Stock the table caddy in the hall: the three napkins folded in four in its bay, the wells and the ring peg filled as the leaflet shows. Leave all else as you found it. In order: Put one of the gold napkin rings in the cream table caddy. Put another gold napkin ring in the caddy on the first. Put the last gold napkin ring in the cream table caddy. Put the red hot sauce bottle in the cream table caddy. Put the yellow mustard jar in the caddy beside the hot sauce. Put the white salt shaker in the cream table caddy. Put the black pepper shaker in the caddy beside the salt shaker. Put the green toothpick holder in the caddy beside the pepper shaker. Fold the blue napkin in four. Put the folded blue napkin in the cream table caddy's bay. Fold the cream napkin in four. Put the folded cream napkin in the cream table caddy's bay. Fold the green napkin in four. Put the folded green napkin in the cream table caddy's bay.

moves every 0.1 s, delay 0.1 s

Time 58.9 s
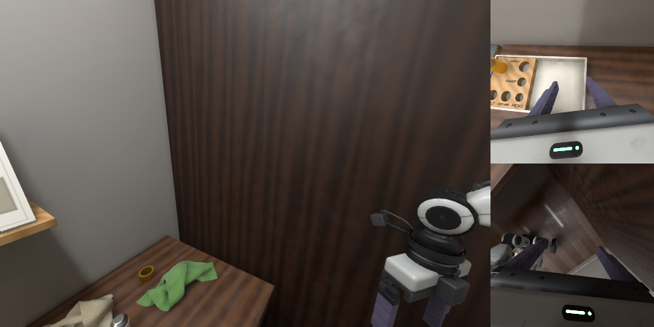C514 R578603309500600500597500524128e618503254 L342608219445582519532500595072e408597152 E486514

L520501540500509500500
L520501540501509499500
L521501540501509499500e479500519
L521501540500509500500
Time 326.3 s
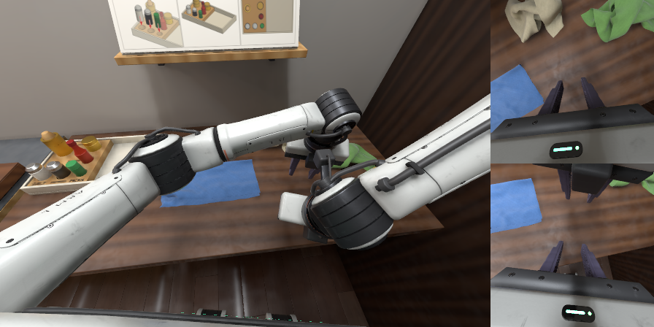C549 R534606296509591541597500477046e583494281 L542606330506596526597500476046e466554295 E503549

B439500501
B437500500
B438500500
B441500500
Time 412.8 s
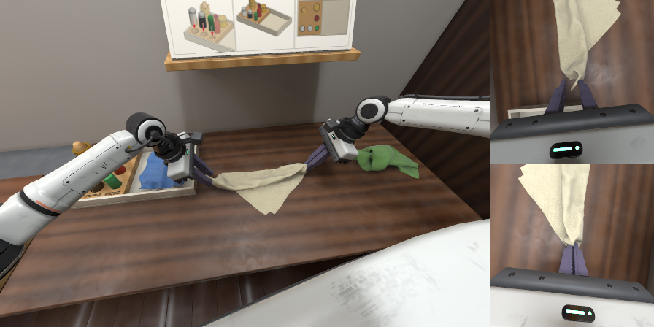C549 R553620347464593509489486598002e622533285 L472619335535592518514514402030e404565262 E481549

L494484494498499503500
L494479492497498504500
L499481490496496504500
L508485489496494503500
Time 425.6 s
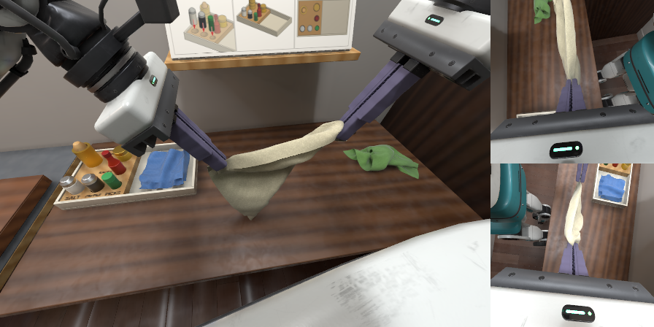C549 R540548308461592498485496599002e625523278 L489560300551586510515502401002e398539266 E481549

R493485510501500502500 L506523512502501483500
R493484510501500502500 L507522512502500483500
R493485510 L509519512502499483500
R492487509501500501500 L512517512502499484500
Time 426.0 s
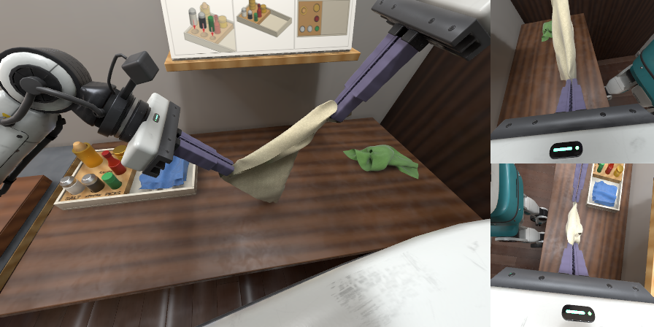C549 R537541312459591500485494599002e622519282 L493570305571569511515501401002e393557258 E481549

R491489508502500502500 L515514512503498484500
R492490508 L517511512503497484500
R492490508501500502500 L517510512503497484500
R491490507 L517510511504497484500
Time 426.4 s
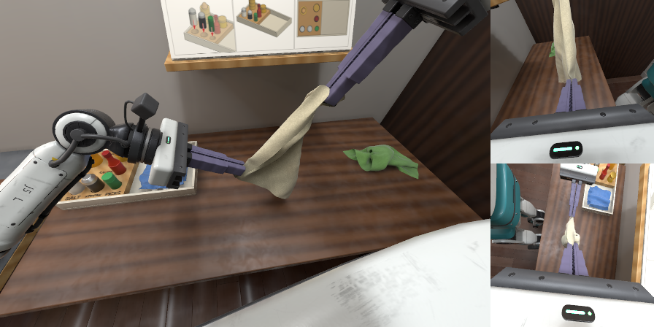C549 R533536316458591501485492599002e619515285 L499575311586549516518500402002e394571250 E481549

R492490507501500501500 L516509510503497485500
R493491506502500501500 L514508510503497486500
R495494505501500502500 L510506508502498490500
R496496503 L506505505501498494500
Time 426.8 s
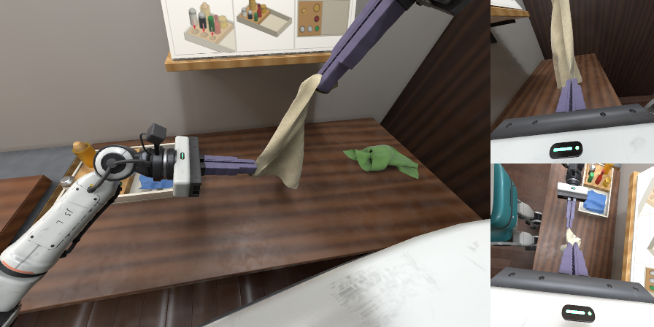C549 R530532319456590503485490598002e616512288 L506579315594528521522500402002e400584244 E481549

L503503502501499497500
hold
hold
hold
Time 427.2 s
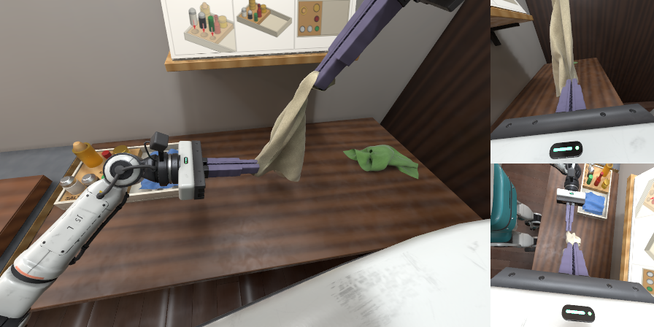C549 R529532319455589502486490598002e616512288 L507580316595524523523500403002e403587242 E481549

hold
L500501500499500501540
L500501500499500500540
L500500500500500500540
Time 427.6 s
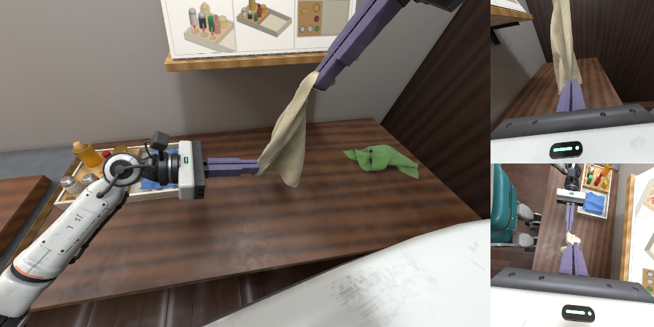C549 R529532319455589502486490598002e616512288 L507580316594524522523500403002e402587242 E481549

L500500500500500500540
L500500500500500501540
L500500500500500500528
hold
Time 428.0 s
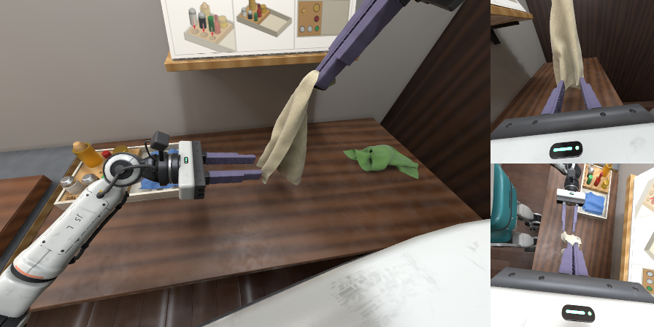C549 R529532319455589502486490598002e616512288 L507580316594524522523500403042e402587242 E481549

hold
hold
hold
hold
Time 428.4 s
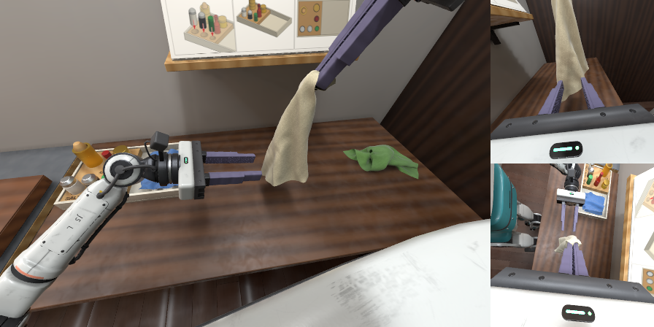C549 R529532319455589502486490598002e616512288 L507580316594524522523500403045e402587242 E481549

hold
hold
hold
hold
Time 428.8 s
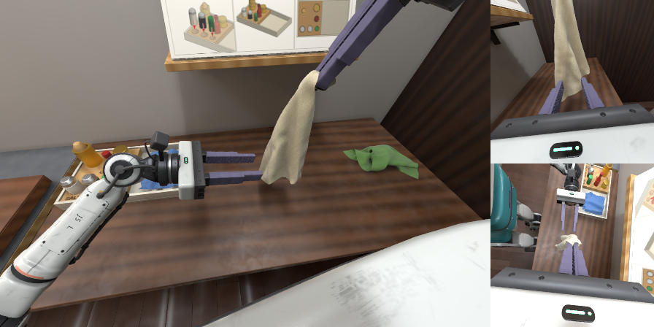C549 R529532319455589502486490598002e616512288 L507580316594524522523500403045e402587242 E481549

hold
hold
hold
hold
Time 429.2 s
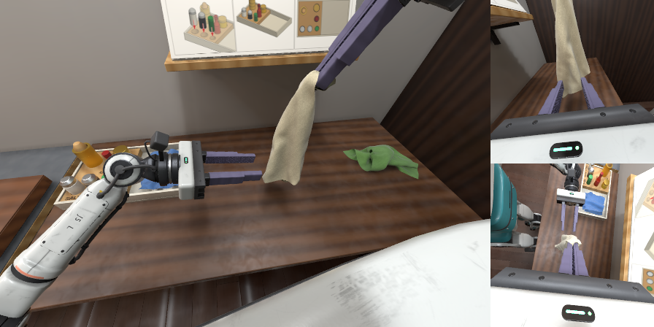C549 R529532319455589502486490598002e616512288 L507580316594524522523500403045e402587242 E481549

hold
hold
hold
hold
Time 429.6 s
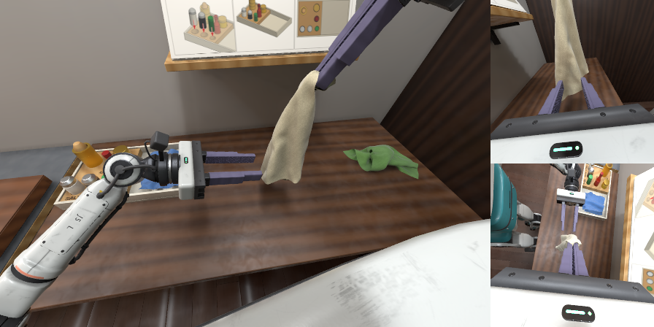C549 R529532319455589502486490598002e616512288 L507580316594524522523500403045e402587242 E481549

hold
hold
hold
hold
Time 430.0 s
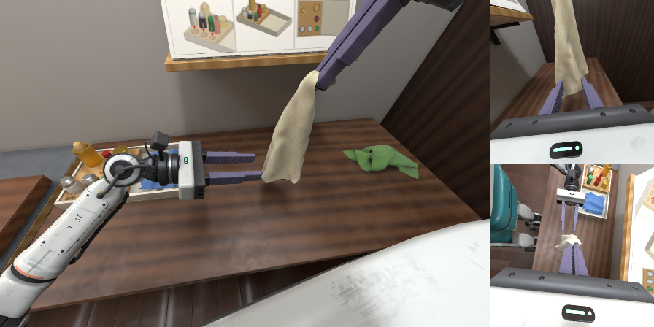C549 R529532319455589502486490598002e616512288 L507580316594524522523500403045e402587242 E481549

hold
hold
hold
hold
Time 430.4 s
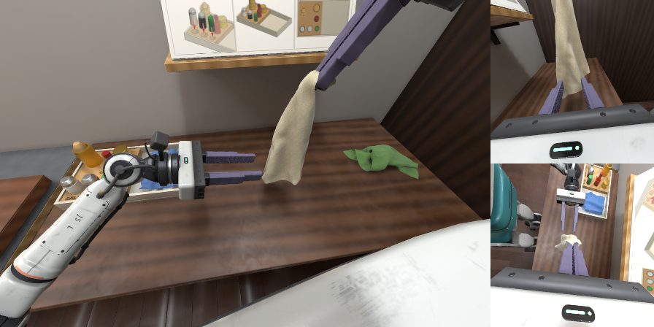C549 R529532319455589502486490598002e616512288 L507580316594524522523500403045e402587242 E481549

hold
hold
hold
hold
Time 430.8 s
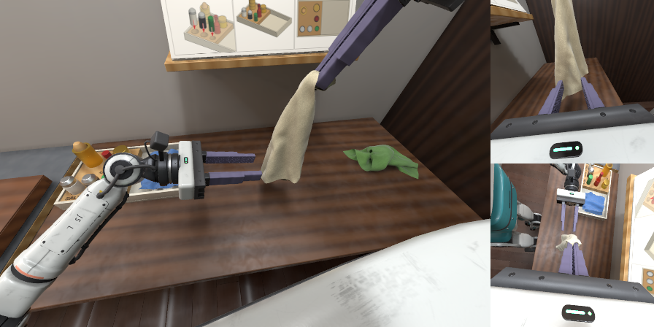C549 R529532319455589502486490598002e616512288 L507580316594524522523500403045e402587242 E481549

hold
hold
hold
hold
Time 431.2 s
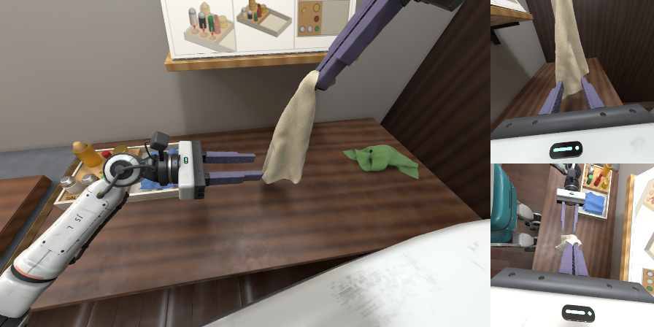C549 R529532319455589502486490598002e616512288 L507580316594524522523500403045e402587242 E481549

hold
hold
hold
hold
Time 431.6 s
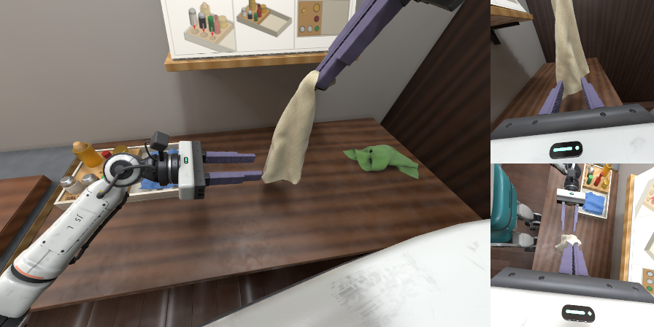C549 R529532319455589502486490598002e616512288 L507580316594524522523500403045e402587242 E481549

hold
hold
hold
hold
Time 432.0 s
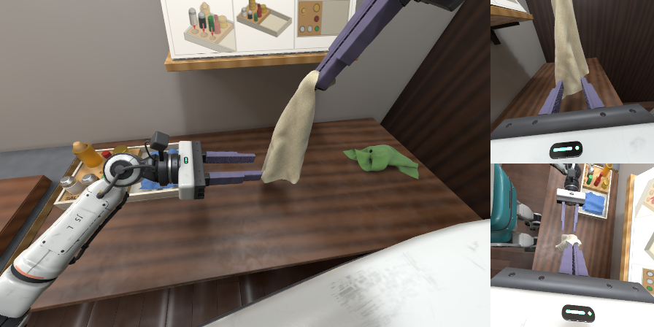C549 R529532319455589502486490598002e616512288 L507580316594524522523500403045e402587242 E481549

hold
hold
hold
hold
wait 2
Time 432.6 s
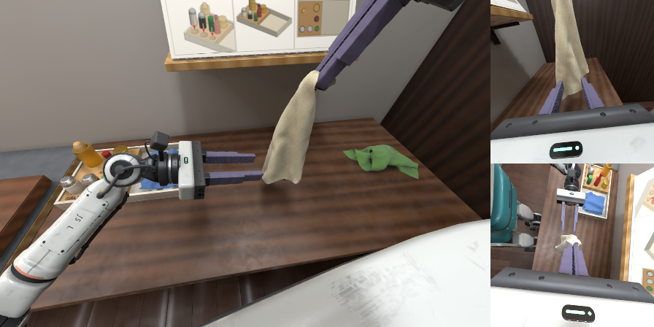C549 R529532319455589502486490598002e616512288 L507580316594524522523500403045e402587242 E481549

hold
hold
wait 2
R500499500499502500500 L499500500
R500499500498504500500 L498500500500500500497
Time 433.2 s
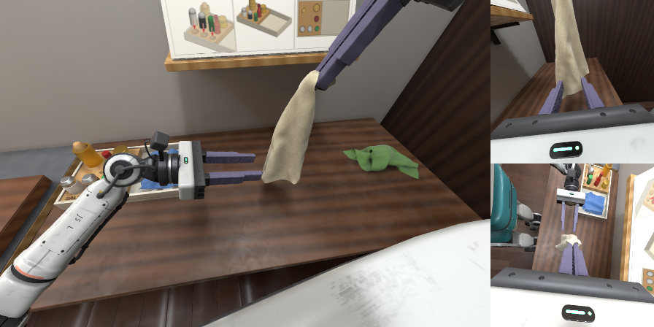C549 R529532319455589502486490598002e616512288 L507580316594524522523500403045e402587242 E481549

R500500500497508500500e500495497 L497500500
R499500500495512500500 L497500500
R499499499494513500500 L496500500
R499499499493514500500 L495500500
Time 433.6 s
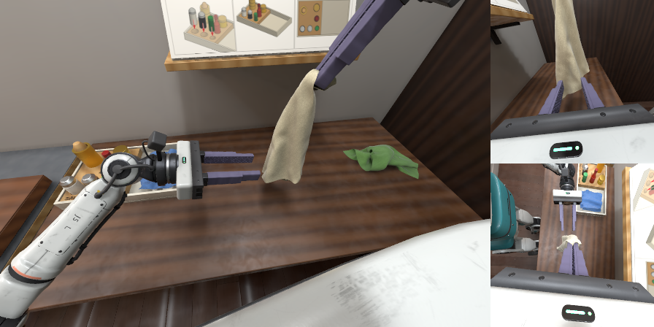C549 R529531319455589503500496600002e616510288 L506580316594524522523500403042e402587242 E481549

R499499500493515500500 L495501500
R499499500493515500500 L495501500501500500497
R499500499493515500500 L495501500
R499500499493515500500 L495500500
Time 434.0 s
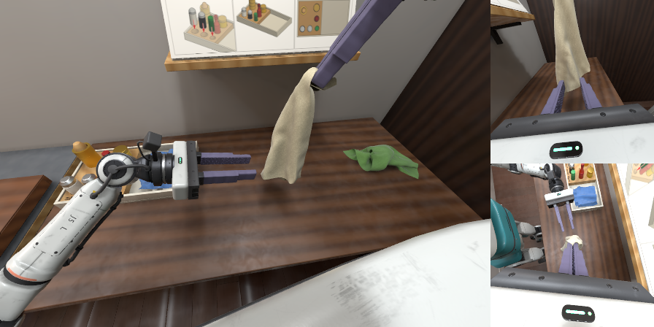C549 R529531319456590504520506598002e616510288 L504580316594524523523500403039e401587241 E481549

R500499500494515500500 L495500500
R500499500494515500500 L495500500500500500497
R499499499493514500500 L496500500
R499499499493514500500 L496500501
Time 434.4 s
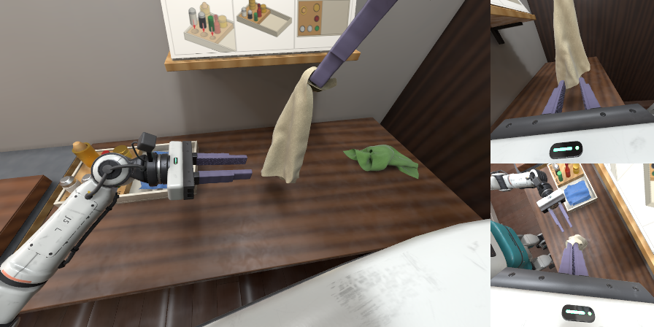C549 R529531319457590505542515589002e615509287 L502580316594524523523501403036e400587240 E481549

R499499499493515500500e500495497 L495501501
R499500499493515500500 L495501500
R499499499494515501500 L495500500
R499499500494515501500 L495500500500500499496
